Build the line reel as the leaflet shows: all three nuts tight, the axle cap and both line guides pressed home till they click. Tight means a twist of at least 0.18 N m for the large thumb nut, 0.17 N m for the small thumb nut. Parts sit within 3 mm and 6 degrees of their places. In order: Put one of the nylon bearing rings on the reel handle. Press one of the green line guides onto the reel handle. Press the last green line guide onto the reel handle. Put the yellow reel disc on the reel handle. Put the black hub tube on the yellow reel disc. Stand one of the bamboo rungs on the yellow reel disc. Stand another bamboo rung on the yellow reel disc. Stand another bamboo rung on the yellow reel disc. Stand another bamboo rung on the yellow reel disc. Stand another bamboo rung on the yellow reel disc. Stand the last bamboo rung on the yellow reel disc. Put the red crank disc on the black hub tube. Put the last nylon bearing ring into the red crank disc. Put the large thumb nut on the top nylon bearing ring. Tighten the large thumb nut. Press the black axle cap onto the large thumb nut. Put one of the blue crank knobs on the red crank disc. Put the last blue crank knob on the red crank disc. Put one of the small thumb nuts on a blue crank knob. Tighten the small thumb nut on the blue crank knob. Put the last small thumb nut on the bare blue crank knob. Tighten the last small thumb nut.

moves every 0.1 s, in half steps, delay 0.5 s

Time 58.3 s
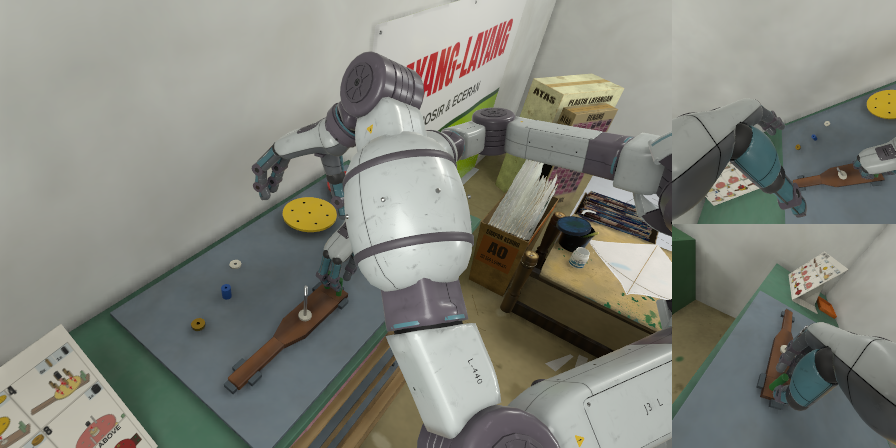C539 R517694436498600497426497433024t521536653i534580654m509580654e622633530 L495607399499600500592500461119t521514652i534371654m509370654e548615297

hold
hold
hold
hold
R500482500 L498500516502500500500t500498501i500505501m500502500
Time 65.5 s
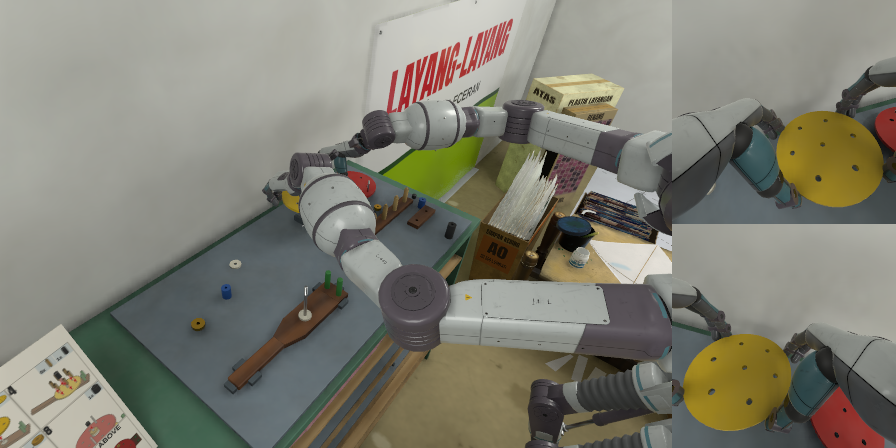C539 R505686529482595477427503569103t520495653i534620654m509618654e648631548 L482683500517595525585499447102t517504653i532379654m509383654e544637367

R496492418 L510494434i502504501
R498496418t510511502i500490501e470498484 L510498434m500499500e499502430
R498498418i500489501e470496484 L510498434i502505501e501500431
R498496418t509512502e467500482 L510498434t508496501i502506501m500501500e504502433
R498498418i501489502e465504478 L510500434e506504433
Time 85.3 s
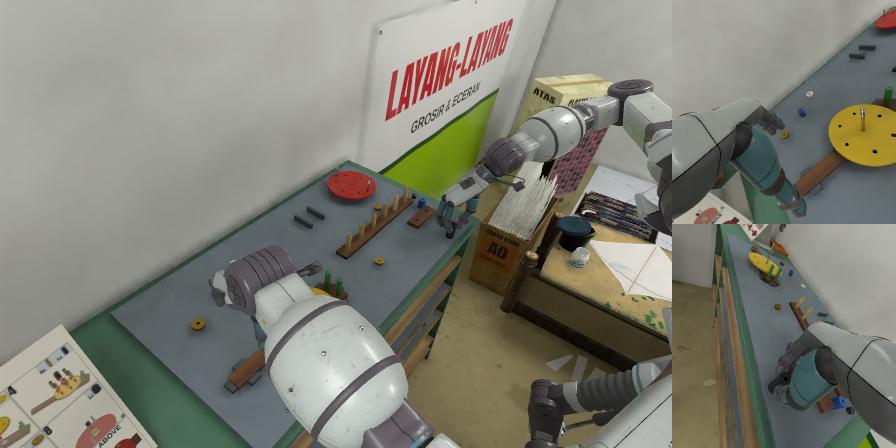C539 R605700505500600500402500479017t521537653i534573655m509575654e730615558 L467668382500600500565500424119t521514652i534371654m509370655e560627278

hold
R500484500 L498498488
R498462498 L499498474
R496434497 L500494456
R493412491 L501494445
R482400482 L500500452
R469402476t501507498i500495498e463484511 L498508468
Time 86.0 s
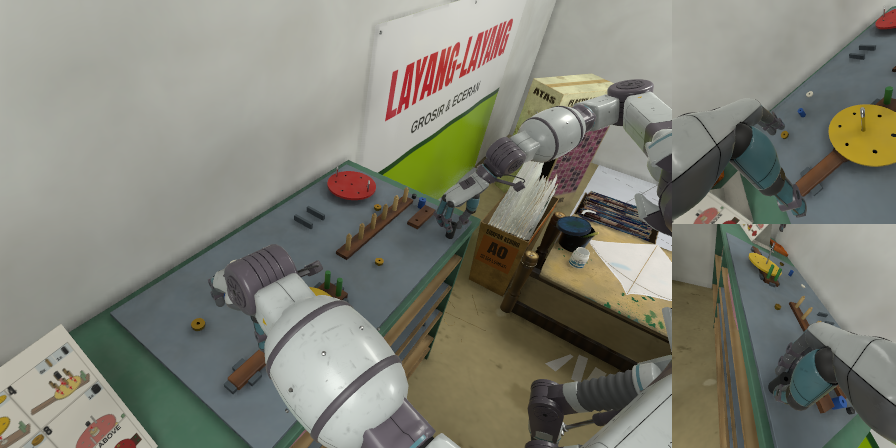C539 R605700505500600500402500479017t521537653i533573655m509575654e730615558 L467668382500600500565500424119t521514652i534371654m509370655e560627278

R453414466500504498500t501508498m500497499 L498508486
R438424453500510498500t501507498m500498499 L498504496
R428446441500512498500t501508498i499495499m500497499
R419464436500514500500
R415480432500514500500e364494507
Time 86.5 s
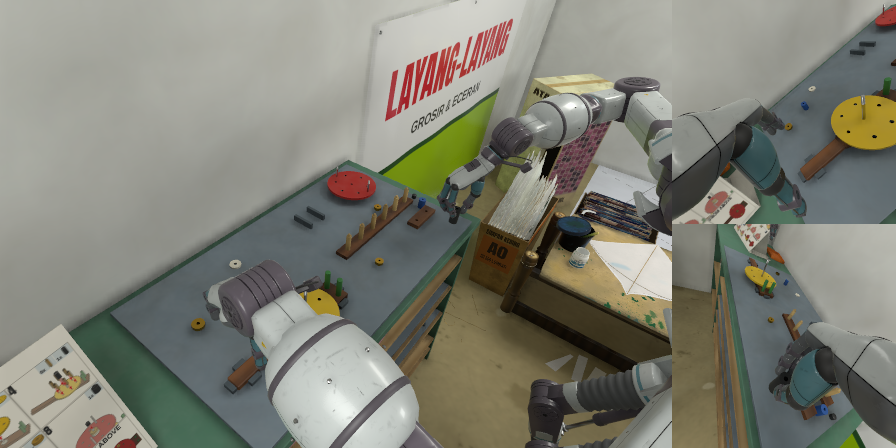C539 R603682503500600500402500479017t521537653i533573655m509575654e730613558 L467667371499600501565501424119t521514652i534371654m509370655e564626272

R415492430500512500500e358494496
R415498430502512502500e359498488
R415500430502512502500e364502479 Le500494498
R415502430500512502500e367502470
R415500430500512502500e372500464
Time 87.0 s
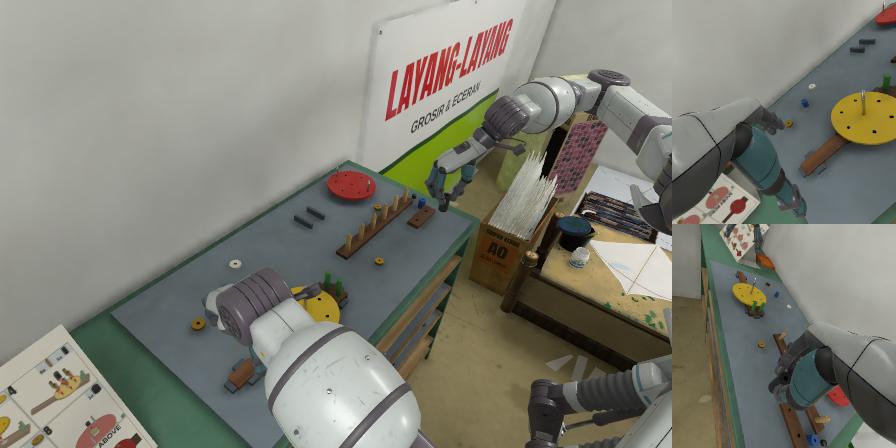C539 R586664490501600499401501487016t521538653i534573655m509575654e705610562 L467668370500600500565500424119t521514652i534371654m509370655e565626271

R415502430500512502500e376502457
R415500430500510502500e383502452
R415500430502510502500e386500446
R415500430502512502500e392498441
R415502430500512502500e397500434
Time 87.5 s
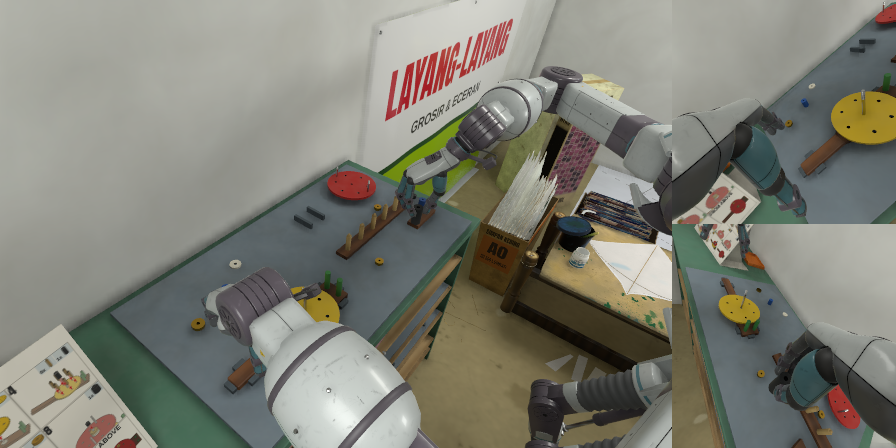C539 R563663471501600500400501498016t521538653i534573655m509575654e668610558 L467668370500600500565500424119t521514652i534371654m509370655e565625271

R415502432500512502500e402502430
R415502432500512502500e408500427
R415502432500512502500e414500424
R413500430500512502500e417500418
R415502430502512502500e421502413
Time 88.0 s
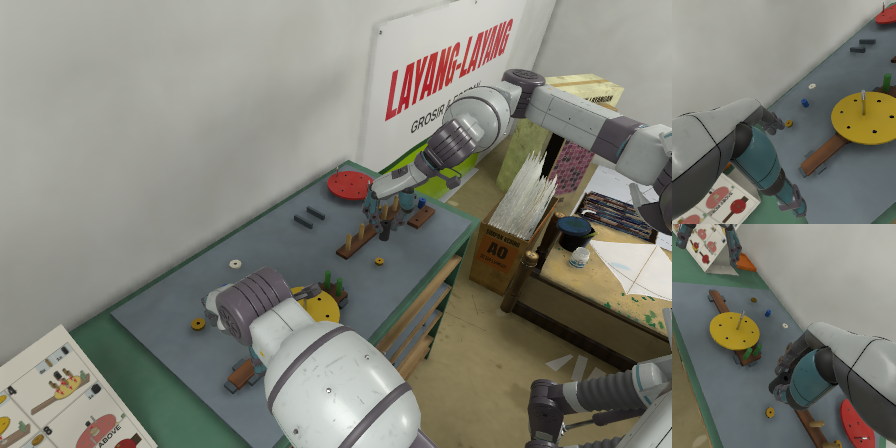C539 R541663453502600500400502509016t521538653i534573655m509575654e636609544 L467668370500600500565500424119t521514652i534371654m509370655e565625271

R415504430502514502500e426502409
R417508434500516502500e434502410
R428510445
R446516458500504502500
R467518478
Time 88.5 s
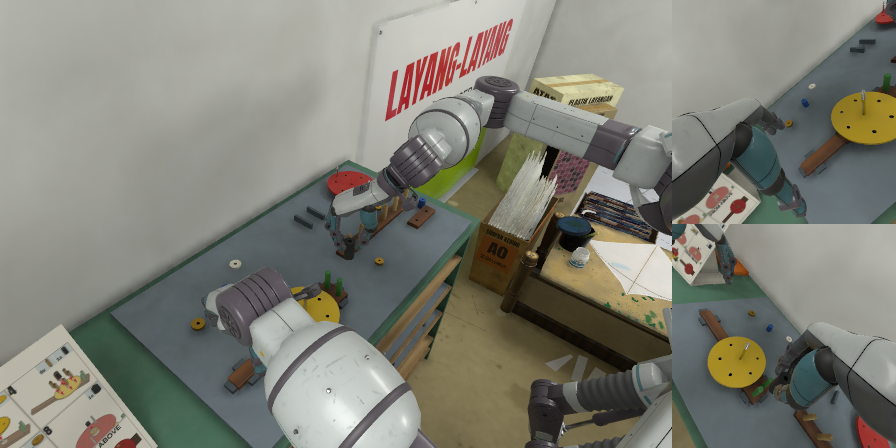C539 R518663434502600499402502520016t521538653i534573655m509575654e611609523 L467668370500600500565500424119t521514652i534371654m509370655e565625271

R487522492501500504500
R498516502
R500506502
hold
Rt502508498i498494498
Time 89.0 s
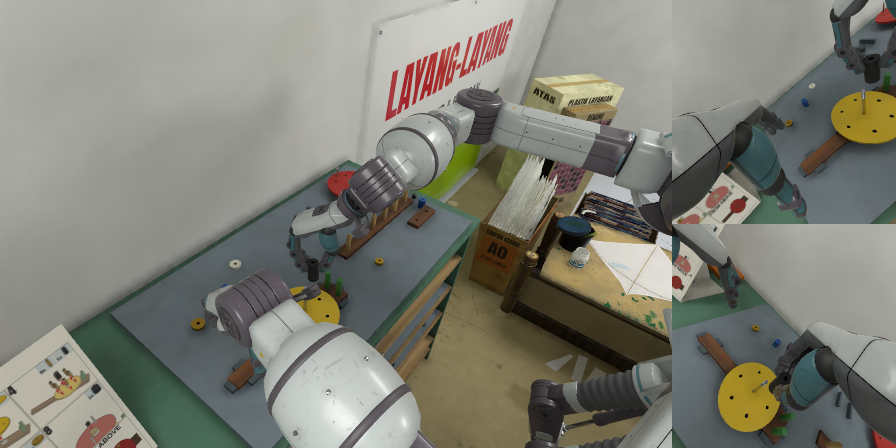C539 R498666418502600500405502530016t521538653i534573655m509575654e595610501 L467668369500600500565500424119t521514652i534371654m509370655e565625271

hold
hold
hold
Rt501505499i499495498m500499500
hold
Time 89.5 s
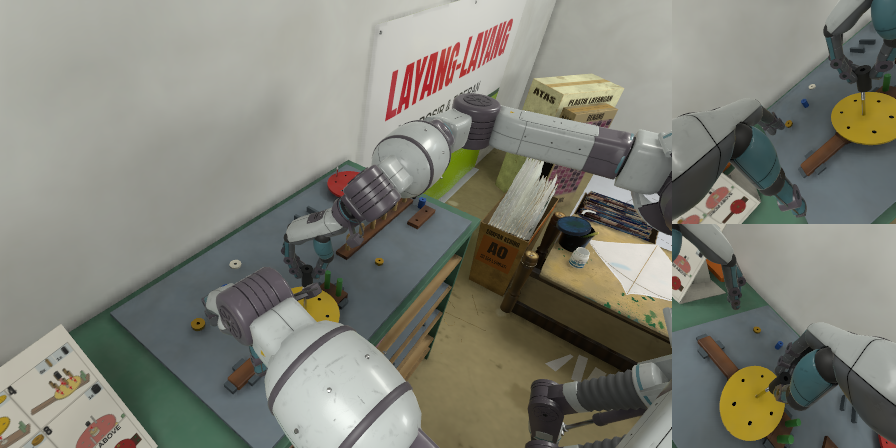C539 R496668417501600500405501530016t521538653i534573655m509575654e594612499 L467668370500600500565500424119t521514652i534371654m509370655e565625271

hold
hold
hold
R500502500
R498506498498500502500
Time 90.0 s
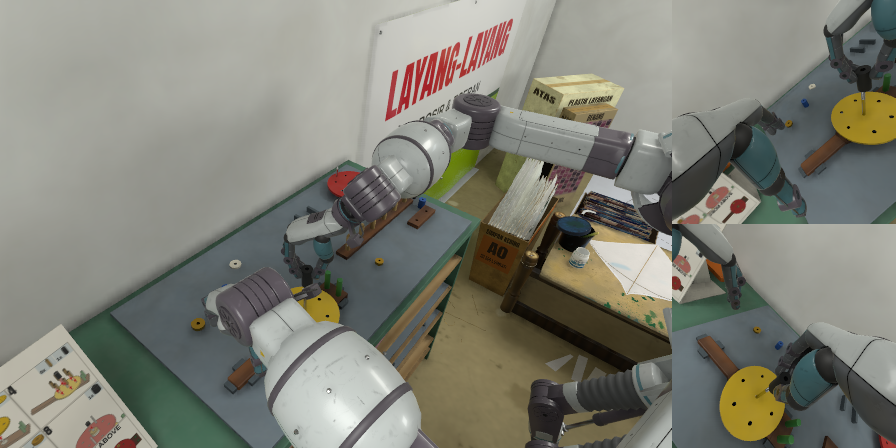C539 R496669417501600500405501530016t522538653i533573655m509575654e594612499 L467668370500600500565500424119t521514652i534371654m509370655e565625271

R498508496497500504500
R500506498
R500504500
R498506500
R498510498
R500510500
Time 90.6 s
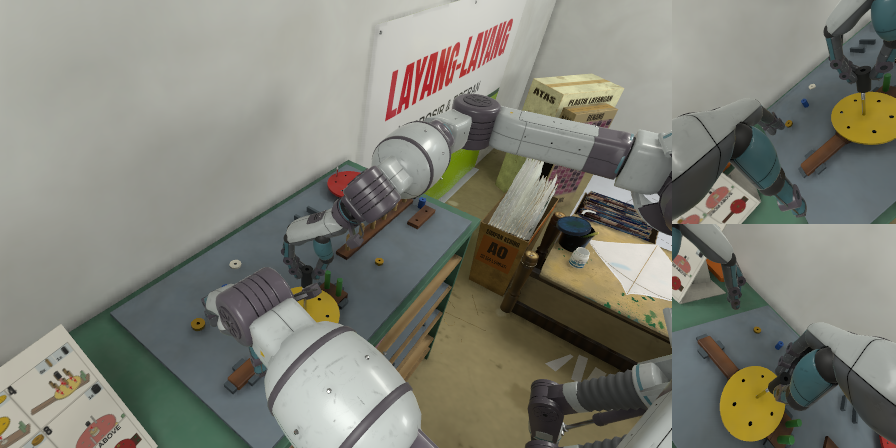C539 R496669416500600499405500530016t522537653i533573655m509575654e594613499 L467668370500600500565500424119t521514652i534371654m509370655e565625271

R500512500e500498500
R500512500
R500512500
R500512500
R500510500
